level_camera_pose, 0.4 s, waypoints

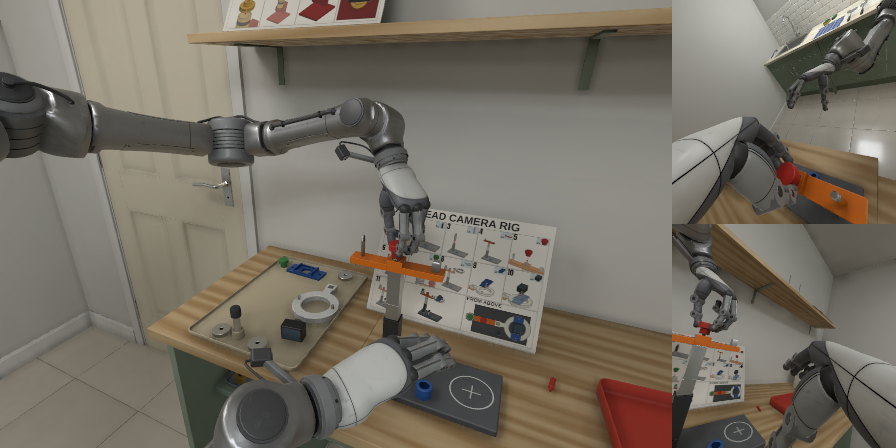R 91 399 417, 49 66 57, 76 -64 10, 104, tips 9 -10 133, 25 112 135, 6 113 135, -11 113 131. L 115 312 648, 0 100 0, -40 0 92, 27, tips 15 -28 134, 26 -70 136, 7 -71 135, -11 -45 61. Base. Camera 624, 0 38 92, 100 1 0
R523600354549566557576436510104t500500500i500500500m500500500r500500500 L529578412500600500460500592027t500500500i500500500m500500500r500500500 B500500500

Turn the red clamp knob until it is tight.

R523600354549566557575435510104 L529578412500600500546500589012t501491498i499508498m500505498r500499499
